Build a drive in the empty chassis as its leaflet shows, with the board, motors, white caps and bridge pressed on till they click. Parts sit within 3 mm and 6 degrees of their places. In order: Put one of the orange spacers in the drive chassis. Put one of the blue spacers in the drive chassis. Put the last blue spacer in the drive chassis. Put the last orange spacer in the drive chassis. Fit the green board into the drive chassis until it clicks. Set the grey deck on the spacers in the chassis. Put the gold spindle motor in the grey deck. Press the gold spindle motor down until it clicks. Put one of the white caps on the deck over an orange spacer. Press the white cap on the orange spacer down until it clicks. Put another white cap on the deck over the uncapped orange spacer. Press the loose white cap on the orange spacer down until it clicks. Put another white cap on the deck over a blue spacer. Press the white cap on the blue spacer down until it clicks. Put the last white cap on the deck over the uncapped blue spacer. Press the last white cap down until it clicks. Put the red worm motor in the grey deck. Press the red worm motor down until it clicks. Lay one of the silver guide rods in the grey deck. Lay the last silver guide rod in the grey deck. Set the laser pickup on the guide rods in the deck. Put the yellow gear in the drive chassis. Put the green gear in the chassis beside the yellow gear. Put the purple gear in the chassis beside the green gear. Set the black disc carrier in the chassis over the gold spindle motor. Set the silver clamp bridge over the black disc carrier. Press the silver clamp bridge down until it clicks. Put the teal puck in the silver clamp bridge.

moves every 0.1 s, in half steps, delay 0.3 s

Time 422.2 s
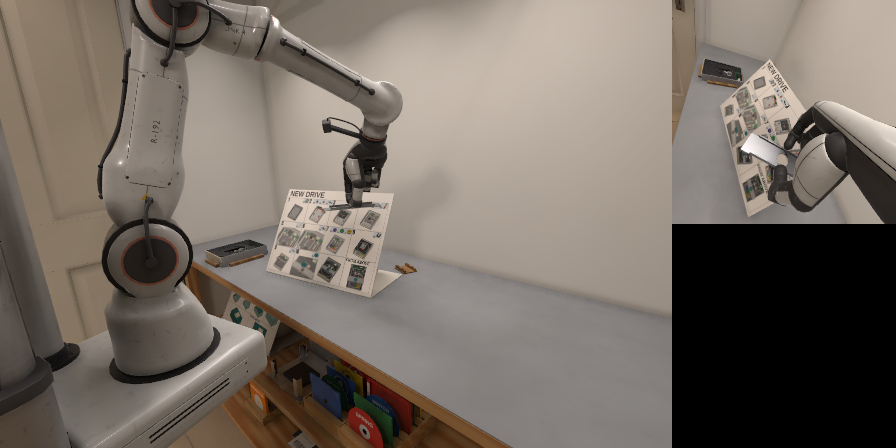C513 R505542478486599504492495600019t524539655i524593657m509564589r485561580l469559572e439451389

R416480577502522500500
R421486574504520501500
R426492569504518499500
R431498564502518499500
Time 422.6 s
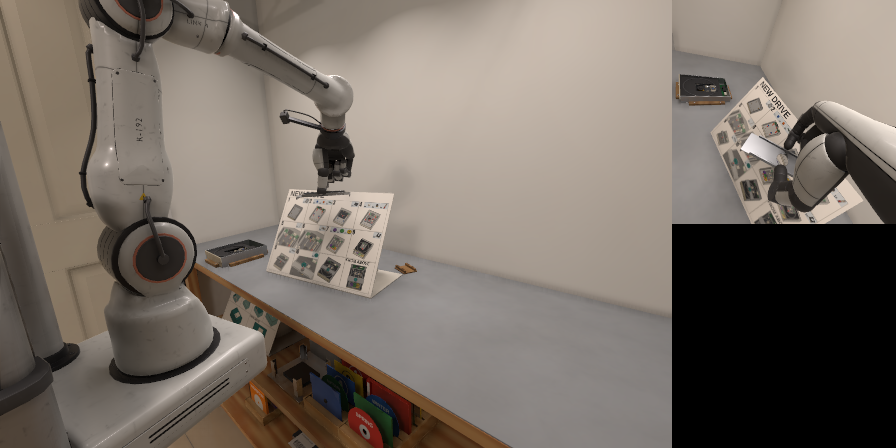C513 R486536494486599506510496599019t524539655i524593657m509564589r485561580l469559572e428450384

R434500561502516500500
R437504559502516500500
R440506556502514499500
R442508554502514499500
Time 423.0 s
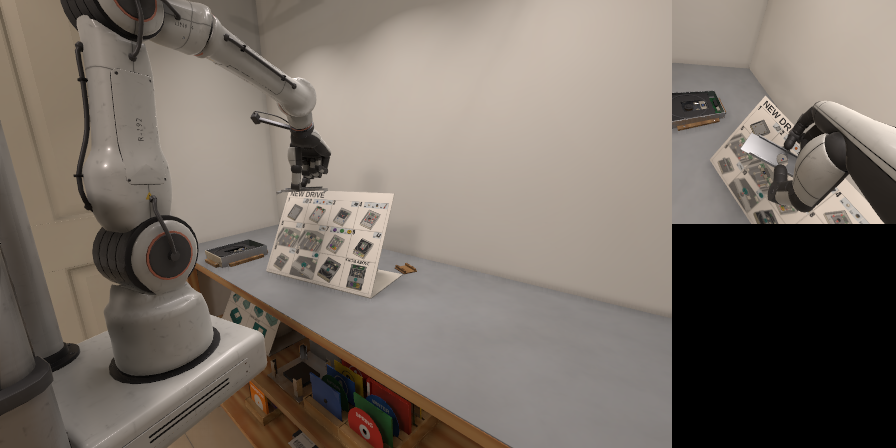C513 R469534509487599508524496597019t524539655i524593657m509564589r485561580l469559572e426449383

R444512553502514500500
R442516552502514500500
R443518550502514500500
R441522550502514500500
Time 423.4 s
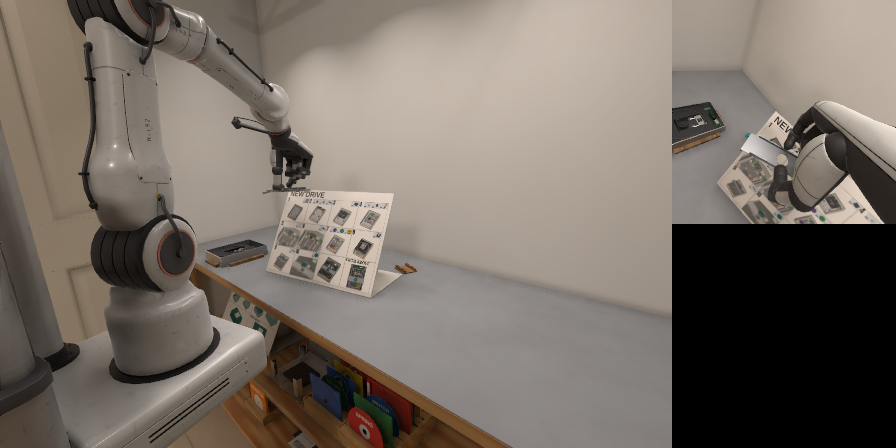C513 R456536521489599509535495594019t524539655i524593657m509564589r485561580l469559572e426450387

R438524553502514500500
R431532556502516500500
R427538557502518500500
R422546560502518500500t499508498
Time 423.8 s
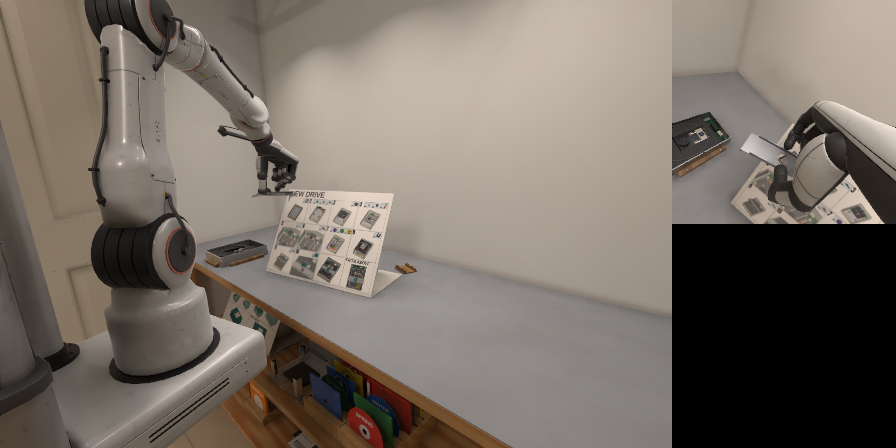C513 R444540533490599510545496589019t524539655i524593657m509564589r485561580l469559572e426451396

R418554561502518500500
R418564559502518500500
R419568555502516500500
R423572550502516500500
